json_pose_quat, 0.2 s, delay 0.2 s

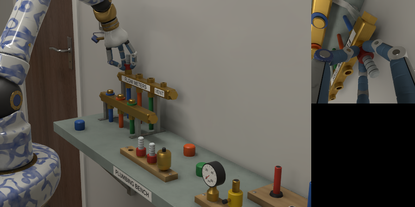R 667 56 198, 35 -15 -92, 82 -43 38, 20, tips 0 -15 144, 17 -2 144, -18 10 147. Base. Camera -686 -931 541, 81 52 -28, 54 -84 0
{"arm": {"position": [0.667, 0.056, 0.198], "rotation": [0.160, 0.838, 0.510, 0.113], "gripper": 0.020, "thumb": [0.000, -0.015, 0.144], "index": [0.017, -0.002, 0.144], "middle": [-0.018, 0.010, 0.147]}, "base": [0.000, 0.000, 0.000]}

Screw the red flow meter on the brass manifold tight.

{"arm": {"position": [0.673, 0.054, 0.197], "rotation": [0.098, 0.974, 0.095, 0.179], "gripper": 0.005, "thumb": [0.000, -0.005, 0.140], "index": [-0.003, 0.002, 0.136], "middle": [-0.003, -0.006, 0.137]}}
